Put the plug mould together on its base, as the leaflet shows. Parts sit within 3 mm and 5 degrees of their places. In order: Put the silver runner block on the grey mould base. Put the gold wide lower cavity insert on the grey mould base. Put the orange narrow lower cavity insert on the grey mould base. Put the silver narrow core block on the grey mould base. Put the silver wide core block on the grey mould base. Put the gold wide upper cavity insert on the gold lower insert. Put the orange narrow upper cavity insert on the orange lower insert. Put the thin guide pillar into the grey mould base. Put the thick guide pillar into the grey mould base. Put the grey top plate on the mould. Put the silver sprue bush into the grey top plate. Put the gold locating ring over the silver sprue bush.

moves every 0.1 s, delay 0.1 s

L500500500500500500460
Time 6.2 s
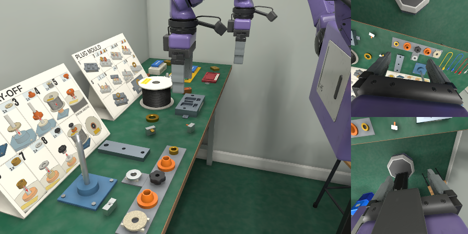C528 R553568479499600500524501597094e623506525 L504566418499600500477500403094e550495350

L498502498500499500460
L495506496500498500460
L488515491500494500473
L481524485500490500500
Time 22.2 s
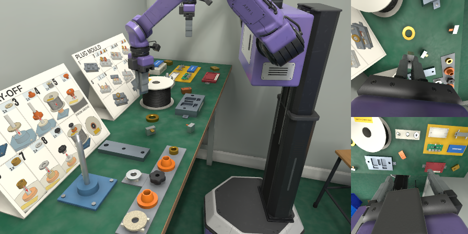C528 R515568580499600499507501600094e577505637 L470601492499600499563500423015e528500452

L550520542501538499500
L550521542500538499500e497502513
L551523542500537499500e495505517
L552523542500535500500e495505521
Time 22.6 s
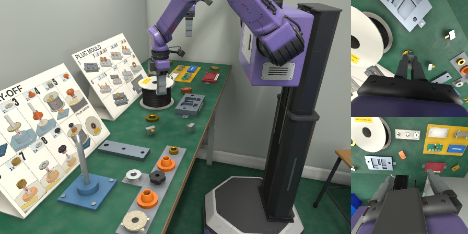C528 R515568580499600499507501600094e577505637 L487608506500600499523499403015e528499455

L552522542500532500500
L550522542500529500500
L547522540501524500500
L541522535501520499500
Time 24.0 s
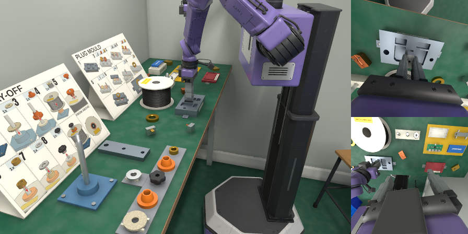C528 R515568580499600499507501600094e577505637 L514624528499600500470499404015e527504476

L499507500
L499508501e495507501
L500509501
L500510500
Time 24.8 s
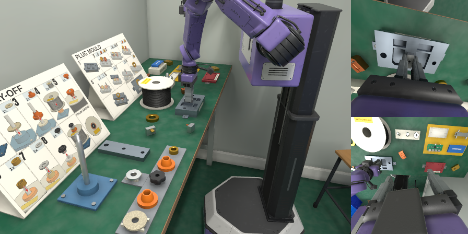C528 R515568580499600499507501600094e577506636 L514629528499600499470499405015e525508478

hold
hold
L500502500501500499514
L500502500500500500509
hold
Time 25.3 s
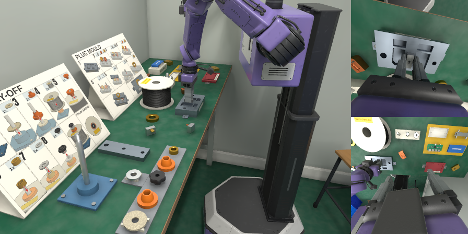C528 R515568580499600499507501600094e577506637 L514630528499600500470500405027e525508478

L500500500500500500500
R500500501500500500478
R499503506500499500500e498509507 L500494499
R496508513500498500500e496521515 L500488498
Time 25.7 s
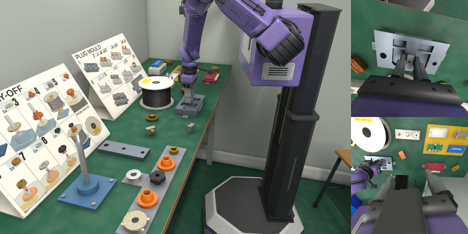C528 R515568580499600499507501600073e577506637 L514630528499600500470500405024e525508478

R493516528500496500500e495541527 L497481491
R490523542500493500500e497558533 L493479482500500500540
R487529553500490500500e501569534 L484481467500500500540
R484533559500488500500e506570528 L477486454500500500540
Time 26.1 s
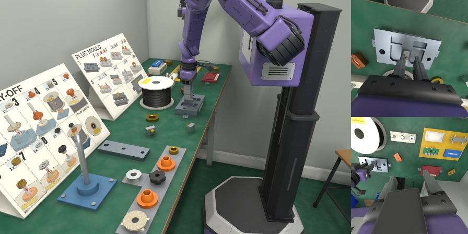C528 R513573590499600499501501600072e576517644 L513624525499600500470500405039e526505474

R483534561501486500500e511561520 L470490446500500500540
R484534562501485500500e515549513 L466492445
R484534562501483500500 L460492448
R484534563501482500500 L456492452
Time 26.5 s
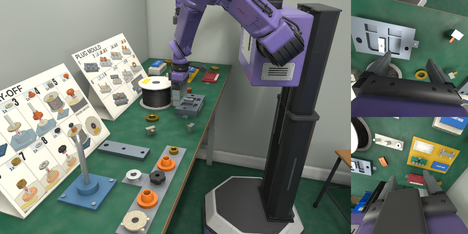C528 R507584610500600498485502599072e579538652 L502620508499600501470500405094e525503457

R483535564501481500500 L451493456
R482535563501481501500 L449493459
R482535562501480501500 L445492464e492518474
R482535562501480501500 L443491469e490521480
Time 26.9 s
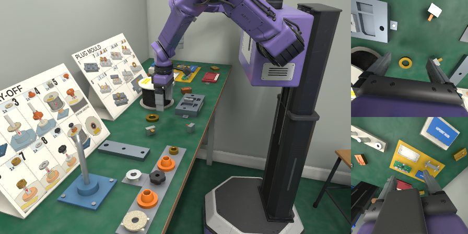C528 R502596631500600498464502593072e582547653 L486618493499600501470500405094e524506444

R483535563501480501500 L443491476
R483535564501481501500 L447492481
R483534564501482501500 L458494487
R483534564501483501500 L471496492
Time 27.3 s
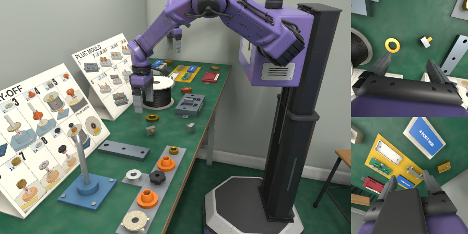C528 R497608652500600498444502583072e581547653 L467615485500600500470500405094e521513438

R483533563502484501500 L485498496
R483533562502485501500
R483534558502487501500 L498499500500500500500
R484534552501489501500
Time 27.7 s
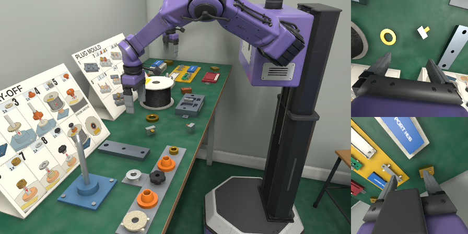C528 R492620673501600498430502572072e570542651 L462614483499600500470500405094e519516439

R488530537501493502500
R492524522501495502500
R496514509
R498506503 L501500499
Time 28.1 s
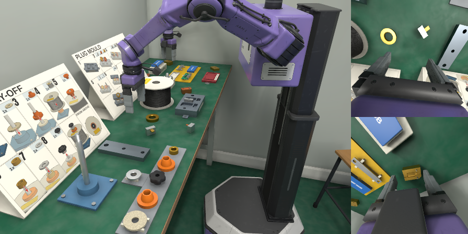C528 R488630685501600499424502565072e558545647 L461614484500600500470500405094e519516439

R498501500
hold
hold
hold
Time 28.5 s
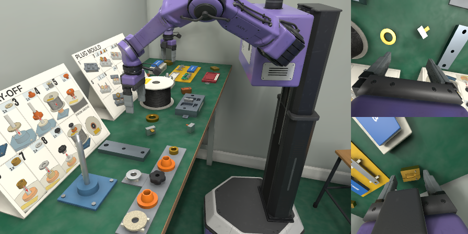C528 R488631685500600499424501565072e556546646 L462614483500600500470500405094e519516439

R498502501
R497505501
R496508501
R498509501
hold
